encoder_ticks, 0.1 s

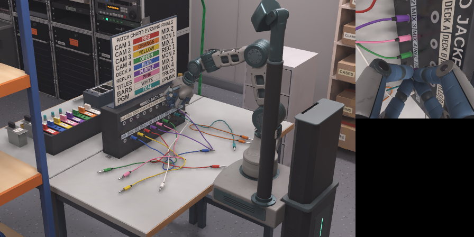R joints 68 -79 6 112 8 28 51, 596 -103 1027, 56 -1 -83, 57 -72 40, 7, tips 0 -16 156, 10 0 153, 0 10 154, -15 0 156. Torso joints 577. Base. Camera -863 1605 2016, 58 -69 -43, -77 -64 0
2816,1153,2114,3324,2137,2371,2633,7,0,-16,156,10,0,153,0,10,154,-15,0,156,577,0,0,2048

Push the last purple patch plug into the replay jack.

2809,1161,2122,3314,2138,2373,2634,0,0,-9,152,4,0,150,0,4,150,-2,0,150,577,0,0,2048
